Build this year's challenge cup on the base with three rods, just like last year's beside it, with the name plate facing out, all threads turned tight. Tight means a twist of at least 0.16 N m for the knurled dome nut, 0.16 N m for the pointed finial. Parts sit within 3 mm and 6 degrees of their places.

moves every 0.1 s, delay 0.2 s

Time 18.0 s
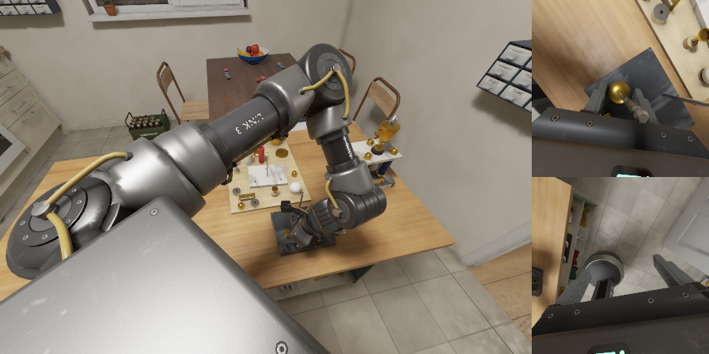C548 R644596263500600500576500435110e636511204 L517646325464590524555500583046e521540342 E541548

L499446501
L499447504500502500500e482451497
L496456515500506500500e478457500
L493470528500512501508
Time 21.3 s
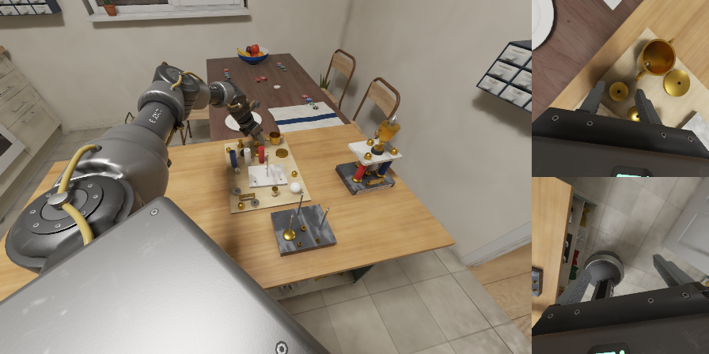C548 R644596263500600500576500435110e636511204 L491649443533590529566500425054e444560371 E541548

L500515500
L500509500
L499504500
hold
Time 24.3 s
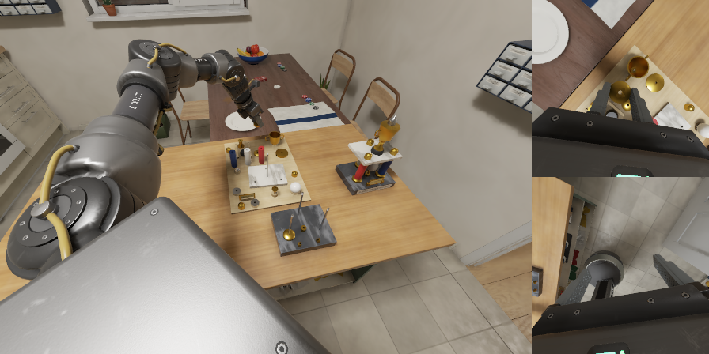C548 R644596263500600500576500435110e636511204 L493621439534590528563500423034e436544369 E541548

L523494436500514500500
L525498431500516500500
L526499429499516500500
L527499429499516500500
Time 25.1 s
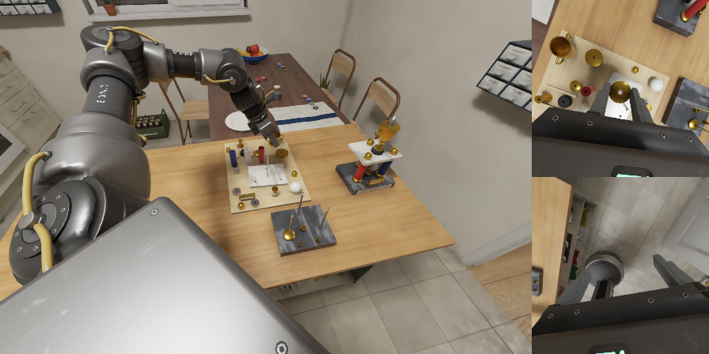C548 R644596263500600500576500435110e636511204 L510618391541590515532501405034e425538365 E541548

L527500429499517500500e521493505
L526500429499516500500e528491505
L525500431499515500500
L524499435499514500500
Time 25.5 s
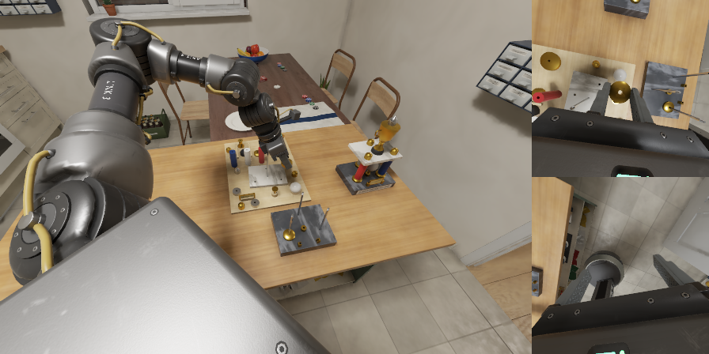C548 R644596263500600500576500435110e636511204 L521617361543590504509501400034e432535367 E541548

L518500449499512500500
L512500466499508499500
L506500483500504499500
hold
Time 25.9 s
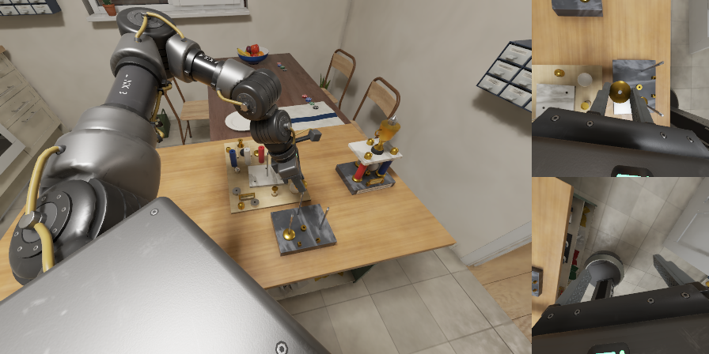C548 R644596263500600500576500435110e636511204 L528617344544590498495500400034e444533369 E541548

L500500499500501500500
hold
hold
hold
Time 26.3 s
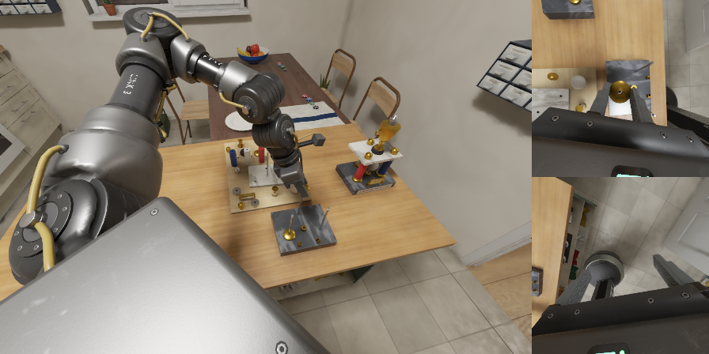C548 R644596263500600500576500435110e636511204 L528617343544590497494500400034e445533369 E541548

hold
L499502500
L499504500
L500505500
L500505500
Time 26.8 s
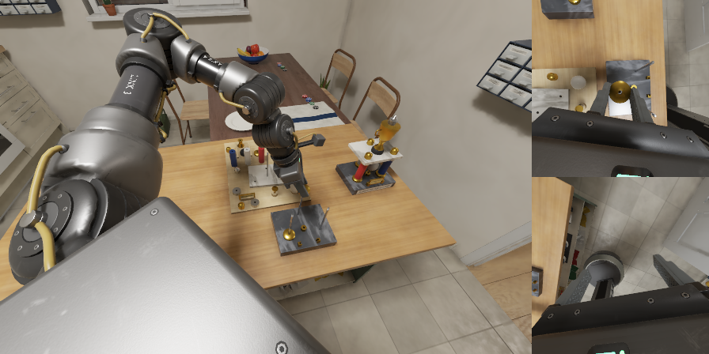C548 R644595263500600500576500435110e636511204 L528618343544590497494500400034e445534369 E541548

L500505499
L500506499
L500506500
L500505500
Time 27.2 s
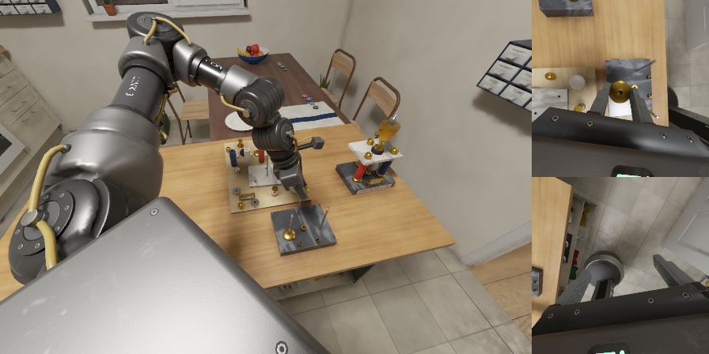C548 R644596263500600500576500435110e636511204 L528620343544590497494500400034e446535369 E541548

L500504500
L500503500
L500502500
hold
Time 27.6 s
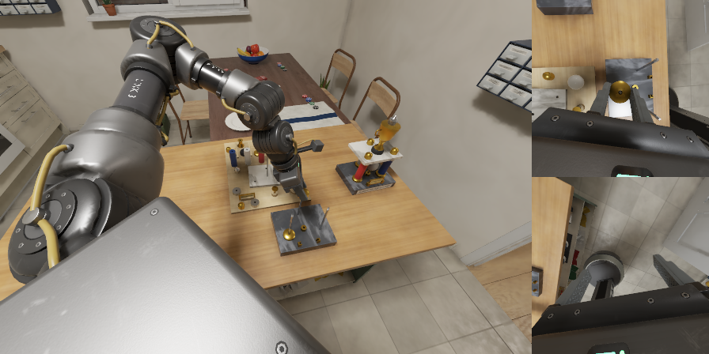C548 R644596263500600500576500435110e636511204 L528622343544590497494500400034e446536369 E541548

hold
hold
L500508500e502502501
L500517500
L500530500
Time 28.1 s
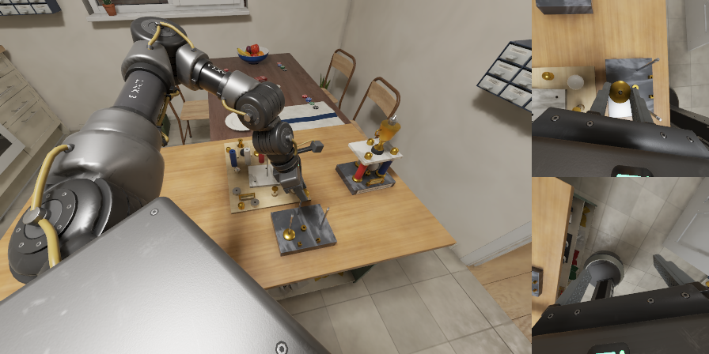C548 R644596263500600500576500435110e636511204 L528624343544590497494500400034e446537369 E541548

L500538500
L500542500
L500542500
L500538500e505526501
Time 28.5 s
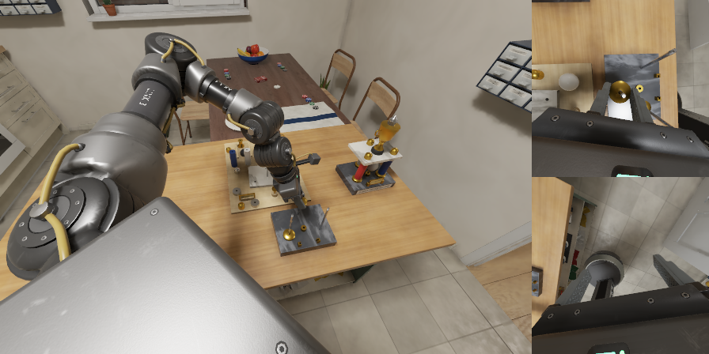C548 R644596263500600500576500435110e636511204 L528637343544590497494500400034e448547371 E541548

L500532500
L500522500
L500512500
hold
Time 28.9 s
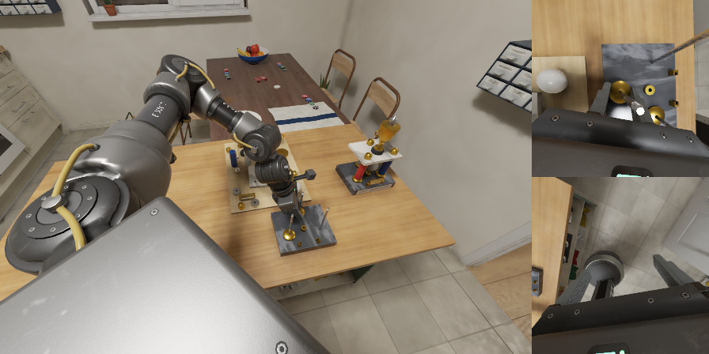C548 R644596263500600500576500435110e636511204 L528650343544590497494500400034e450556371 E541548

hold
hold
L500500500500500500511
hold
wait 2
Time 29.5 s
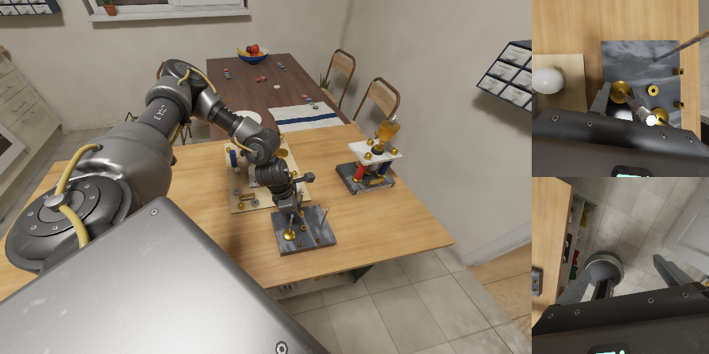C548 R644596263500600500576500435110e636511204 L528651343544590497494500400034e450557371 E541548

hold
hold
L500496500
L500489500
L500476500
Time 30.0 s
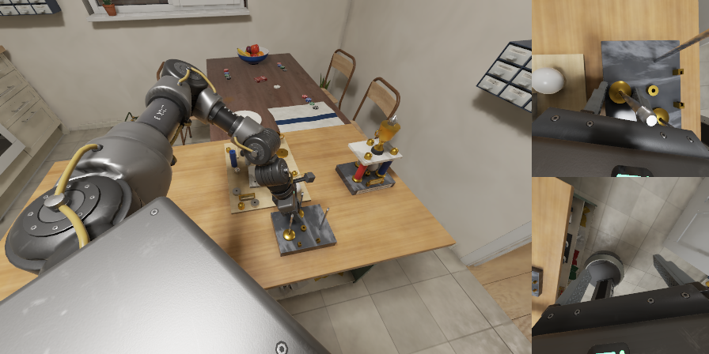C548 R644596263500600500576500435110e636511204 L528650343544590497494500400045e450556371 E541548

L500462499
L500450499e495462498
L500444500e494457496
L499444502e491457494
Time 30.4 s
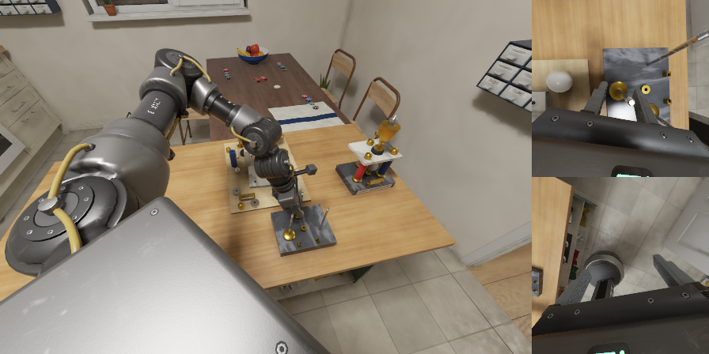C548 R644596263500600500576500435110e636511204 L528635343544590497494500400045e448547371 E541548

L497447506
L493457517500501501508
L486471532500503500500
L480487547499505500500
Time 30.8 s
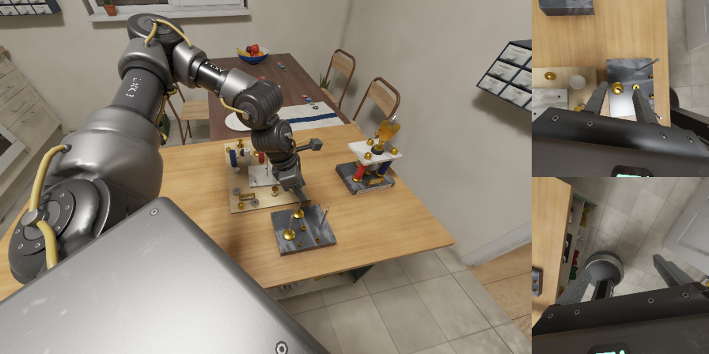C548 R644596263500600500576500435110e636511204 L527617345544590498494500400045e442533368 E541548

L475497557499505500500
L473502563500506500500e470507494
L472504563501506500500
L473504563501506500500
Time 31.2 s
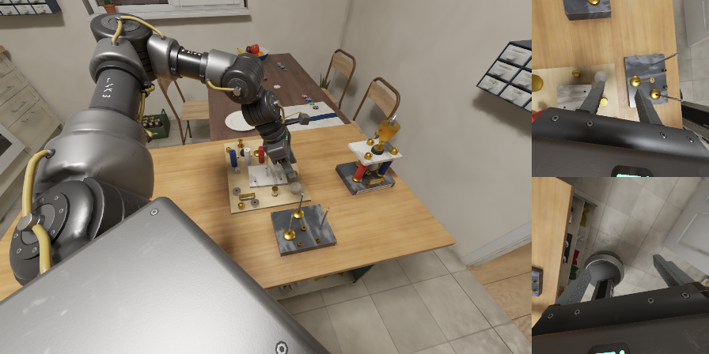C548 R644596263500600500576500435110e637511204 L519614365544590494487499401053e429535366 E541548

L473504563500505500500
L473504564500505501500
L472504564501506501500
L473504563501506500500
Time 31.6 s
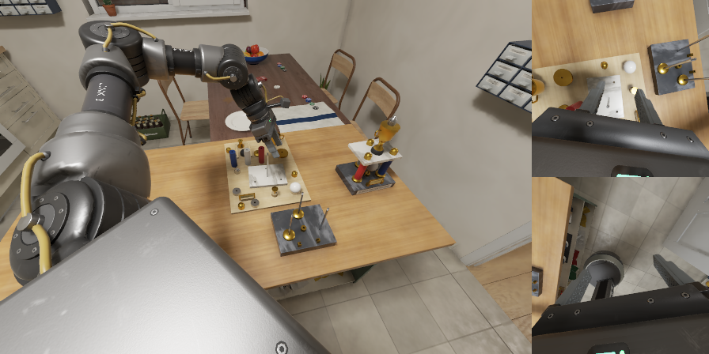C548 R644596263500600500576500435110e636511204 L508616390543590490479499402053e425537365 E541548

L472504563501506500500
L474506560501505500500e540509510
L477510554501504501500
L483520542500503501500
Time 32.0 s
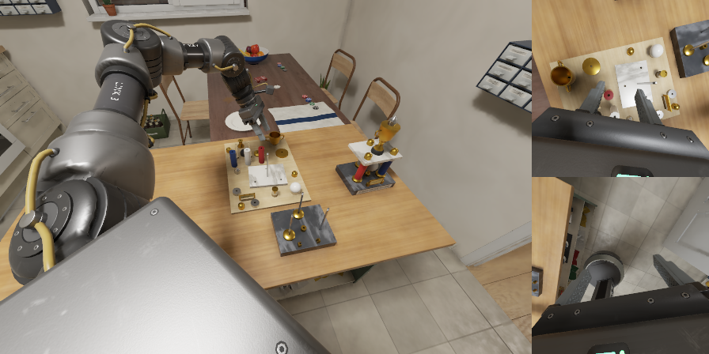C548 R644596263500600500576500435110e636511204 L497617414543590487471500404053e436538368 E541548

L490530527
L496540513501501500500
L498546504
L498548501
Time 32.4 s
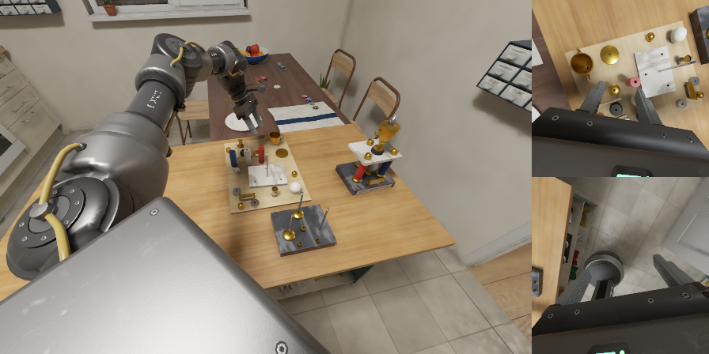C548 R644596263500600500576500435110e636511204 L492630426542590486468500405053e450548371 E541548

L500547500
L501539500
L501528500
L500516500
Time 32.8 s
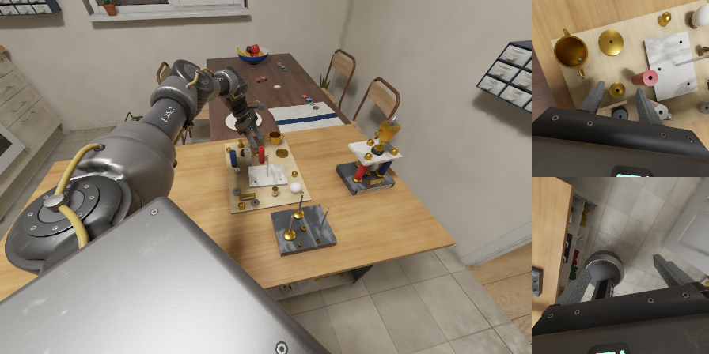C548 R644596263500600500576500435110e636511204 L492645426542590486468500405053e454560371 E541548

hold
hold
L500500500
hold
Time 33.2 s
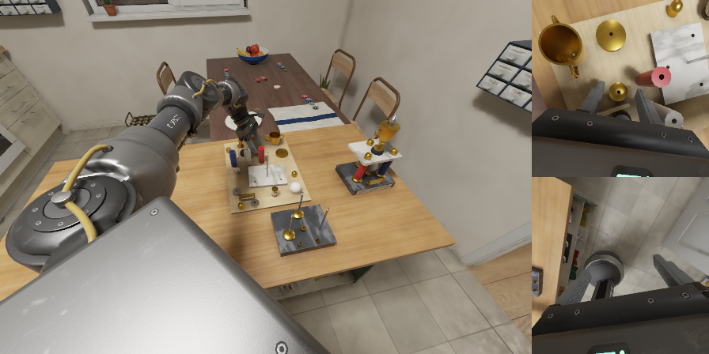C548 R644596263500600500576500435110e636511204 L492649426542590486468500405053e455563371 E541548

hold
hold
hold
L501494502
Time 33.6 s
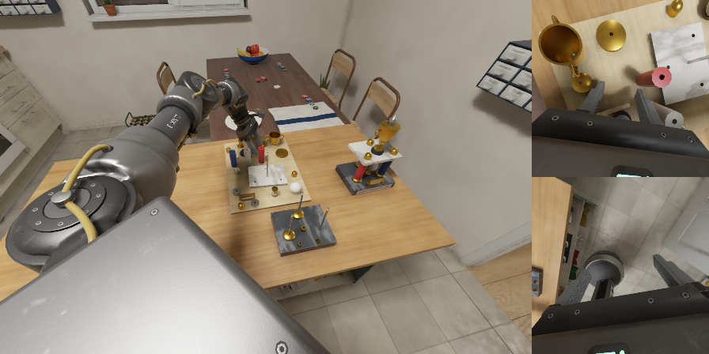C548 R644596263500600500576500435110e636511204 L492649426542590486468500405053e454563371 E541548

L502489507500498500500
L505483516500494500500
L506482522500490500500e525508498
L505486515500486500500e510501499
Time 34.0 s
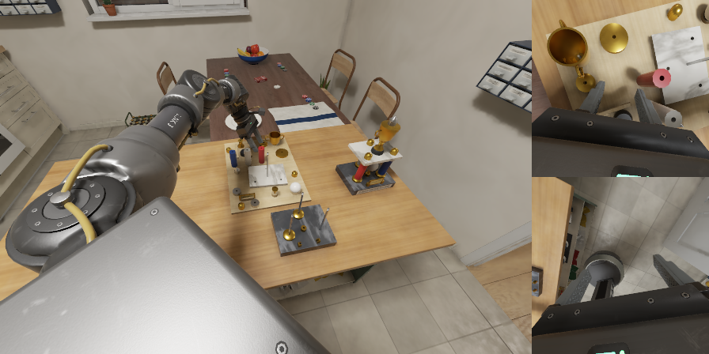C548 R644596263500600500576500435110e636511204 L493646429542590488471500404053e457563371 E541548

L501494502500484500500
L497505489499487500500
L495514485500491501500
L496519488
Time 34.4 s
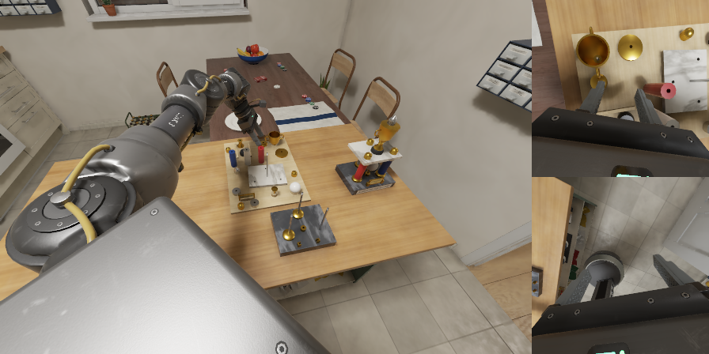C548 R644596263500600500576500435110e636511204 L493643431544590495490500401053e453561371 E541548

L499516495
L501510499
hold
hold
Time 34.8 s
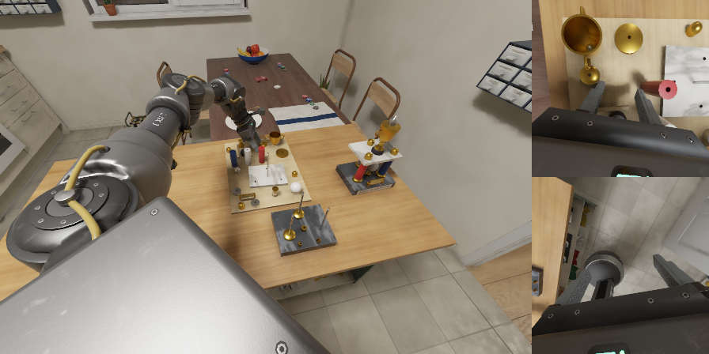C548 R644596263500600500576500435110e636511204 L493649428543590497493500400053e448564370 E541548

hold
hold
hold
L500494500
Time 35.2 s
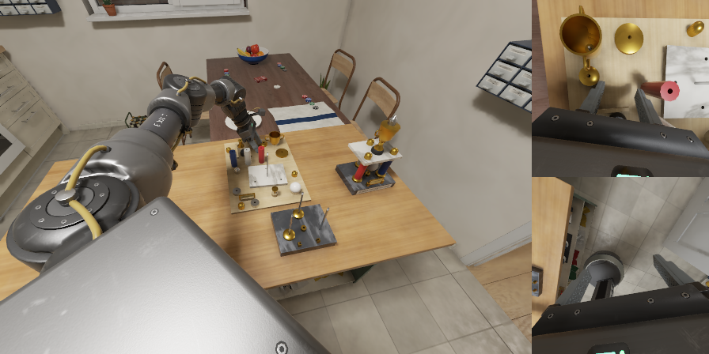C548 R644596263500600500576500435110e637511204 L493649428543590497493500400053e448564371 E541548

L501487501500498500500
L503482508500492499500
L506485516500484499500
L510498528500473500500
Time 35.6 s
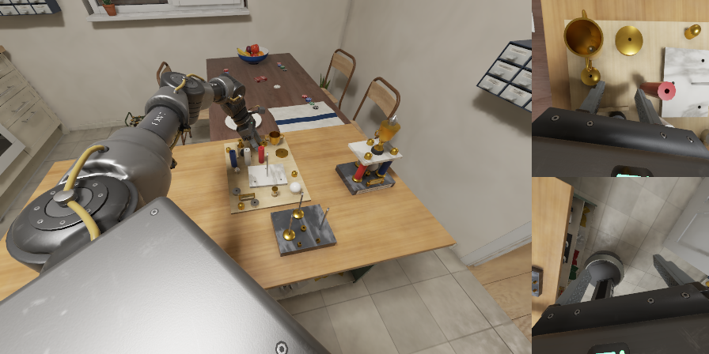C548 R644596263500600500576500435110e636511204 L493644430544590500500500400053e447562371 E541548

L513512535500466501500
L512518532500469500500
L509514524500477500500
L504507513501488500500
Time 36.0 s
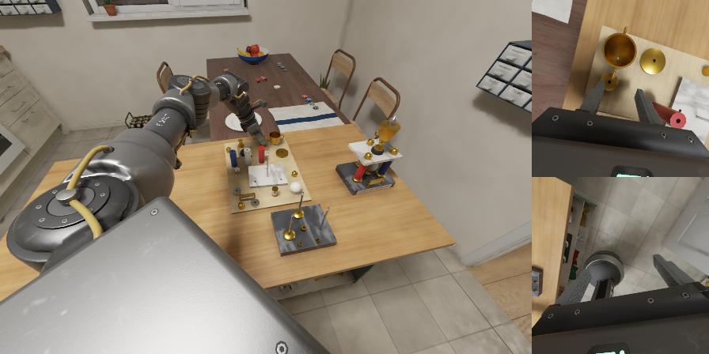C548 R644596263500600500576500435110e636511204 L497647440541590515535500406053e455566370 E541548

hold
hold
L500500500500500500500
hold
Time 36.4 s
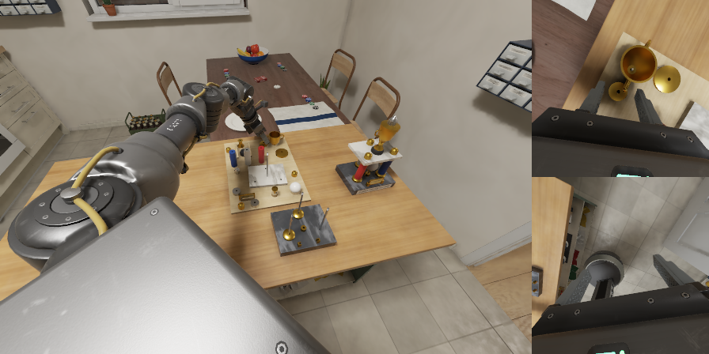C548 R644596263500600500576500435110e636511204 L498649444539590520544500410053e459568370 E541548

hold
hold
L500507500
L500514500
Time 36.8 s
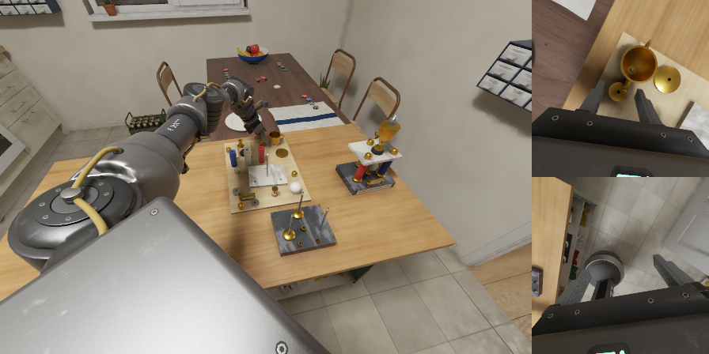C548 R644596263500600500576500435110e636511204 L498649444539590519544500410053e459568370 E541548

L500519500
L500516501
L500509501e511510497
L500503500e506505498
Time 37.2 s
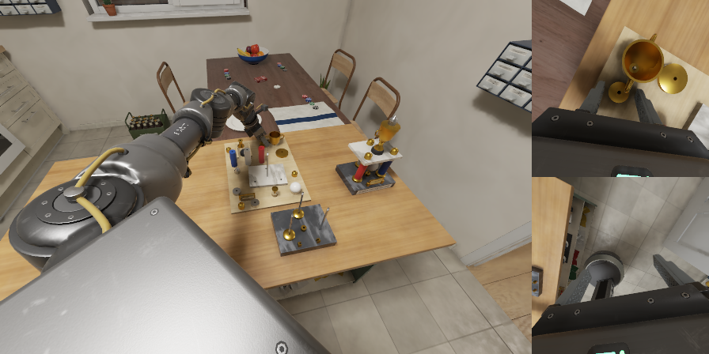C548 R644596263500600500576500435110e636511204 L498655444539590519544500410053e464573369 E541548

hold
L500500500500500500493
hold
hold
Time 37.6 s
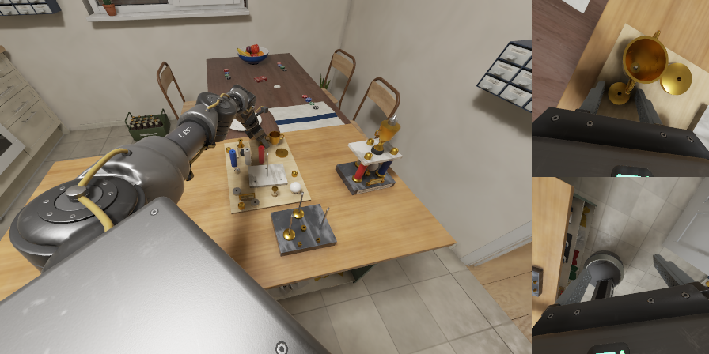C548 R644596263500600500576500435110e636511204 L499656444539590519544500410053e465574368 E541548

L500500499500500500493
hold
L500500500500500500493
hold
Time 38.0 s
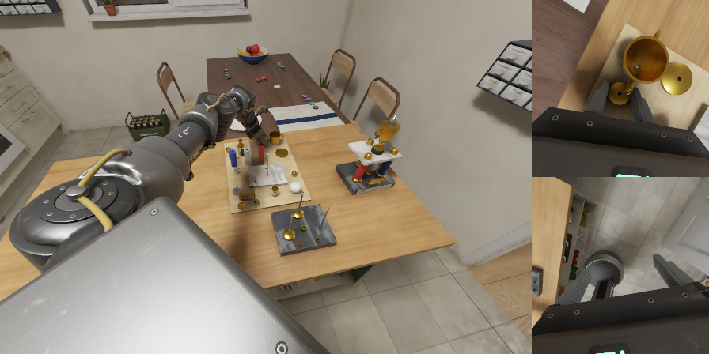C548 R644596263500600500576500435110e636511204 L498656444539590519544500410037e465574368 E541548

L500500500
hold
L500500500500500500493
L500500500500500500504
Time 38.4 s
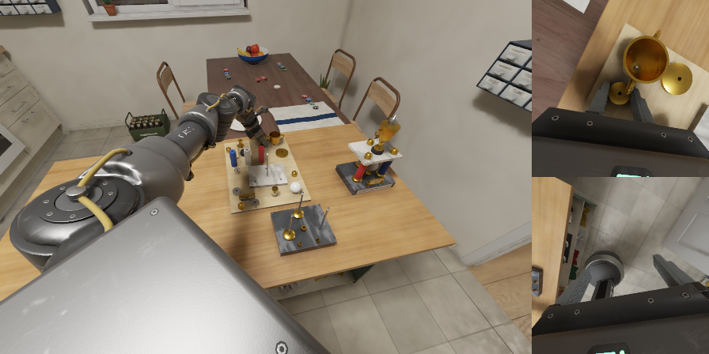C548 R644596263500600500576500435110e636511204 L498656444539590519544500410037e465574368 E541548

hold
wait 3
L500492499
L501484497
L503476490500498500500
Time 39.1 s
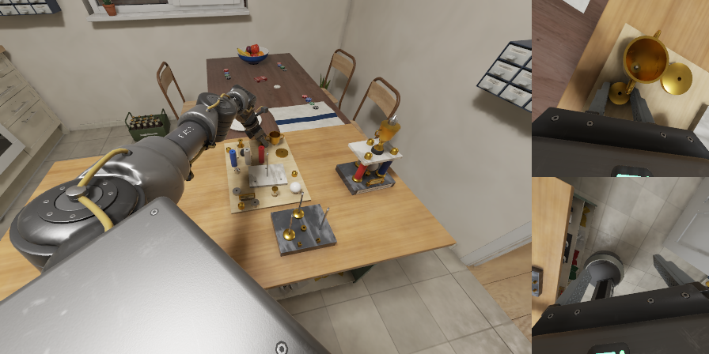C548 R644596263500600500576500435110e636511204 L499655444539590519544500410037e465574368 E541548

L506472481499498500500
L511471470500497500500
L517474459500495499500e448499497
L521479449500493499500e453503493
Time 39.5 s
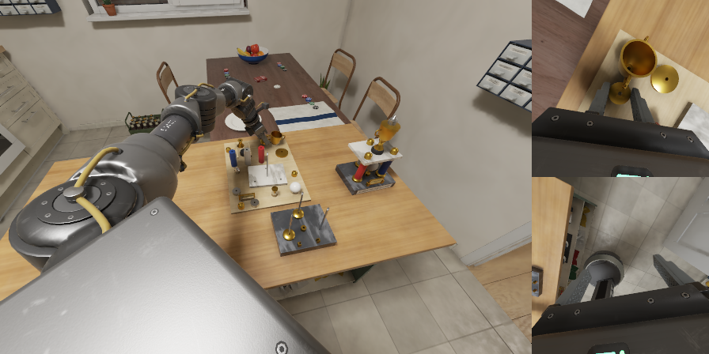C548 R644596263500600500576500435110e636511204 L500647439538590520547500411037e447567370 E541548

L523480442499493499500
L525482437499493500500
L527482434499492500500
L527483433499491500500e501495501
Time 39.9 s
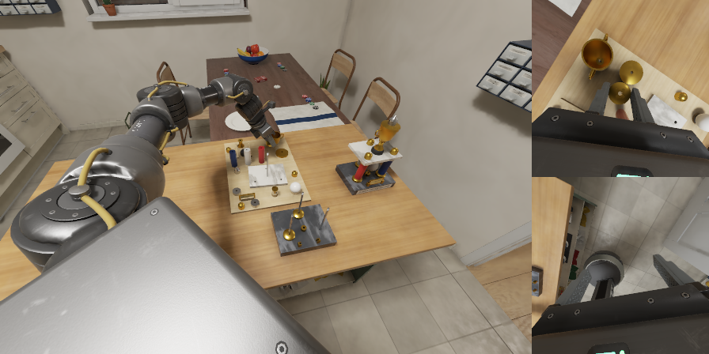C548 R644596263500600500576500435110e636511204 L509637417537590525555501417037e433567368 E541548

L527483433499491500500e513493504
L528483433499492500500e525490506
L528483434498492500500e535480508
L528482433498492500500e547463508
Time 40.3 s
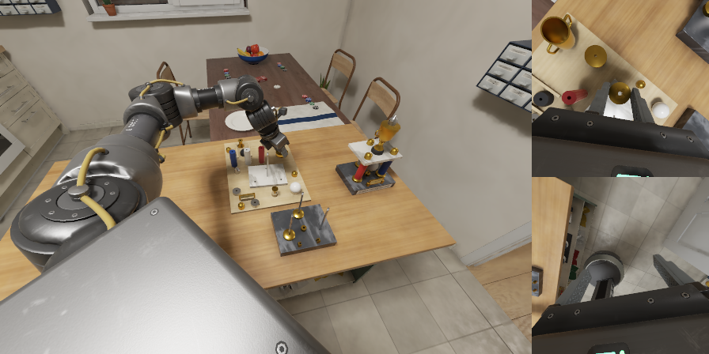C548 R644596263500600500576500435110e636511204 L518631395534589529564501423037e435565369 E541548

L527483433499491501500e559451507
L526483433499491501500e572442500
L527481433499491501500e581433491
L525483433499491502500e590429477
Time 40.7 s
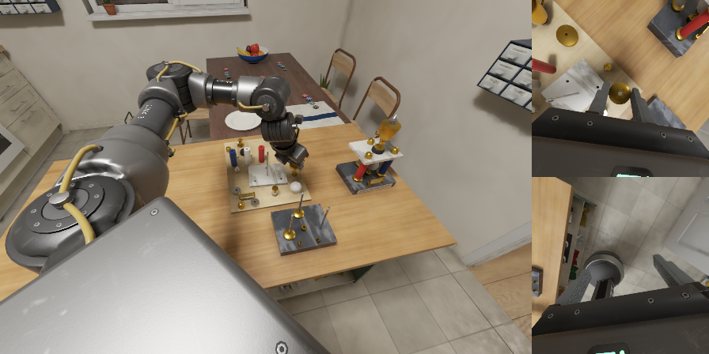C548 R644596263500600500576500435110e636510204 L528624370532589532572500430037e456549371 E541548

L525481434499491502500e594425461
L524484437499491502500e591427445
L520491444499492501500e576445444
L515498457500494501500
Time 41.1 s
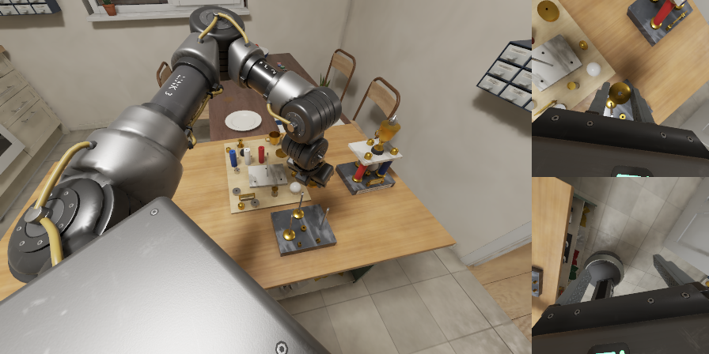C548 R644596263500600500576500435110e636511204 L538617345528589535579499439037e490522358 E541548

L509506473500496501500
L504509488
L501507497
hold
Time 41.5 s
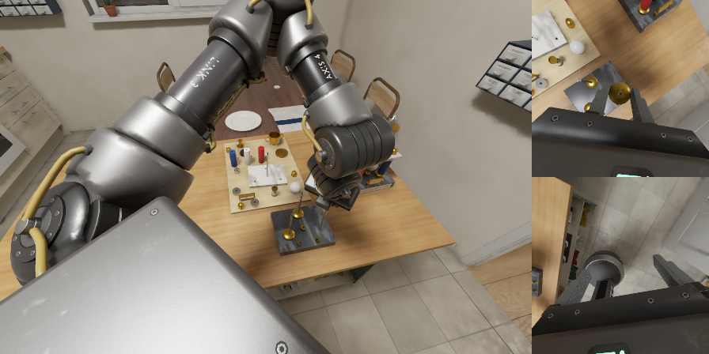C548 R644596263500600500576500435110e636511205 L544616331524590537583500445037e506516346 E541548

hold
hold
hold
L500501501
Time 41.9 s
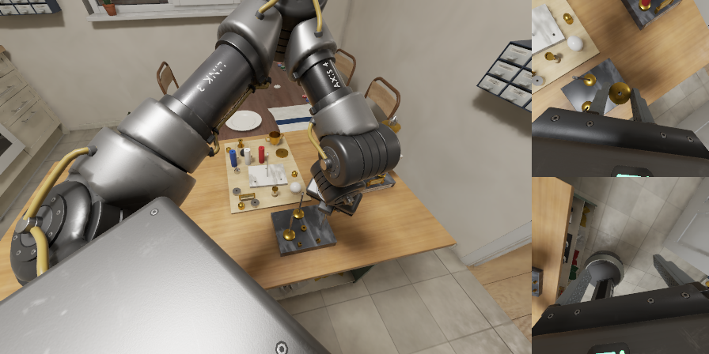C548 R644596263500600500576500435110e636511204 L544617330524590537583500445037e507516346 E541548

L500503501
L500504501
L499505500
L499505500
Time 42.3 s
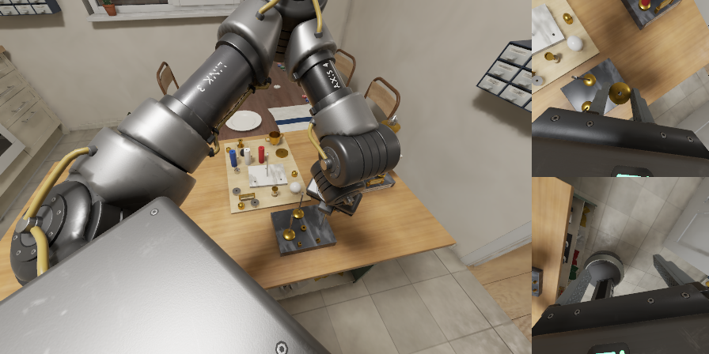C548 R644596263500600500576500435110e636511204 L544618330524590537583500445037e507517346 E541548

L500506500
L500506500
L500506500
L500505500
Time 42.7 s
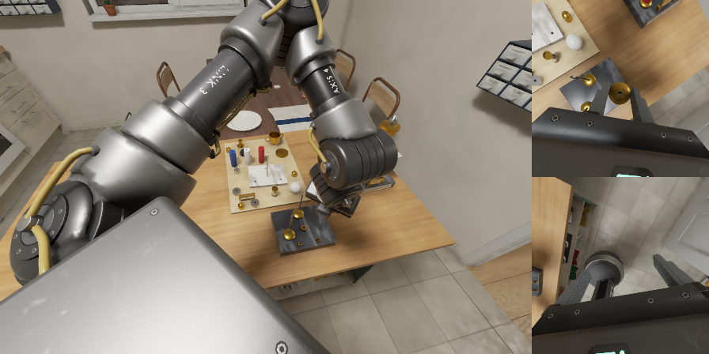C548 R644596263500600500576500435110e636511204 L544621330524590537583500445037e508519346 E541548

L500504500
hold
hold
L500500500
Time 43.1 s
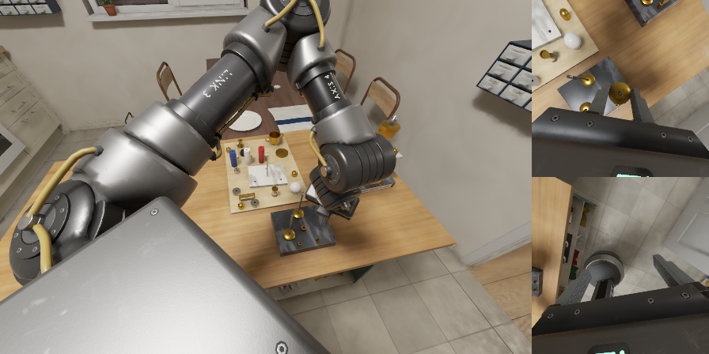C548 R644596263500600500576500435110e636511204 L544622330524590537583500445037e509521346 E541548

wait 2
L499508500
L499518500
L499530500
L500538500
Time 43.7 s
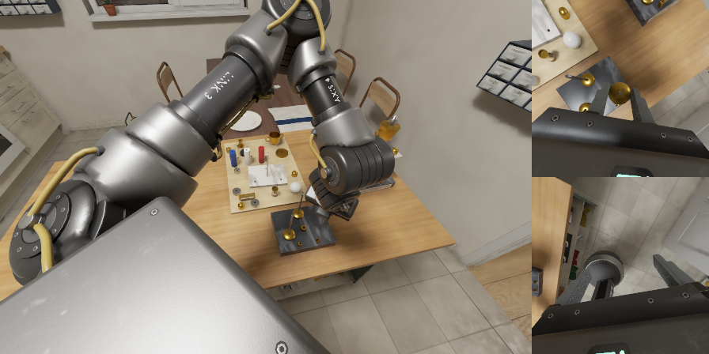C548 R644596263500600500576500435110e636511204 L544625330524590537583500445037e510524347 E541548

L500543499e511538504
L500542500e510538502
L500538500e507533501
L499532500
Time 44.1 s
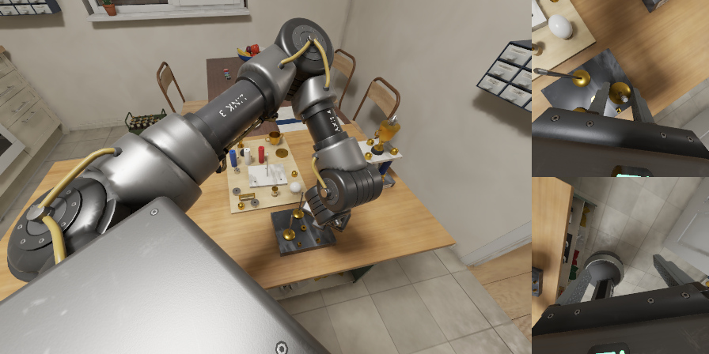C548 R644596263500600500576500435110e636511204 L544643330524590537583500445037e514538348 E541548

L500521500
L500511499
hold
hold
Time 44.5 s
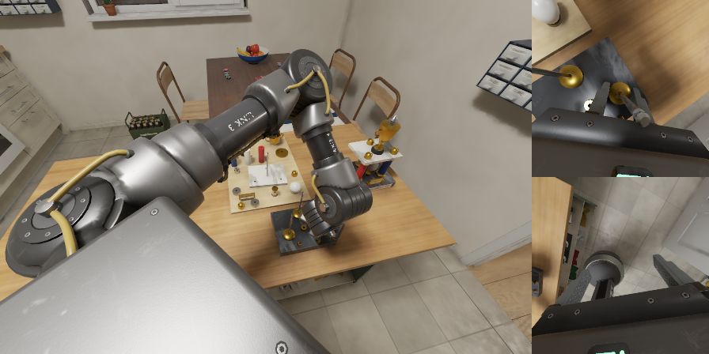C548 R644596263500600500576500435110e636511204 L544650330524590537583500445037e515546348 E541548

hold
L500501500499500500510
L500501500499500500509
hold
hold
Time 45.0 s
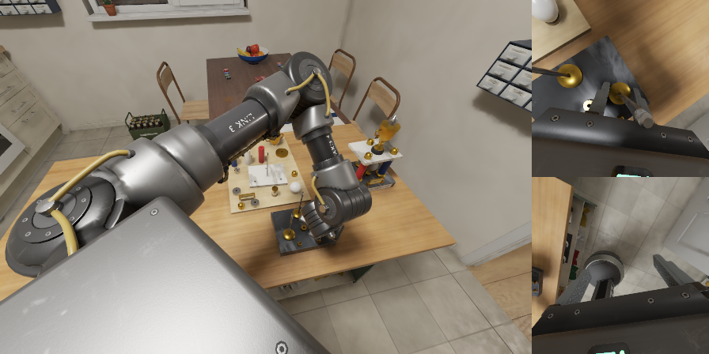C548 R644596263500600500576500435110e636511204 L544650330524590536583500445047e515547349 E541548

L500499501
L500493501
L500484500
L499470500
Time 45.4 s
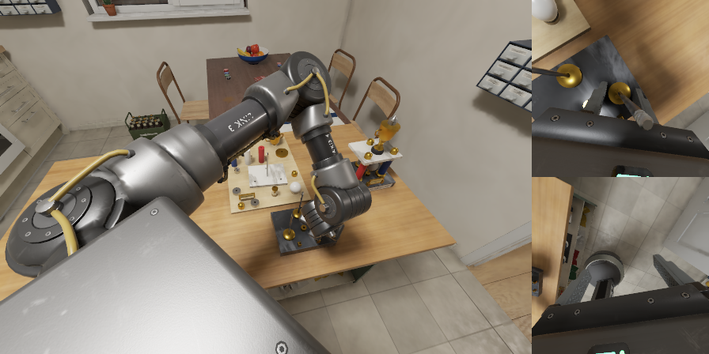C548 R644596263500600500576500435110e636511204 L544649330524590536583500445046e515546349 E541548

L499457500
L500448500
L500444500e487446493
L499447503
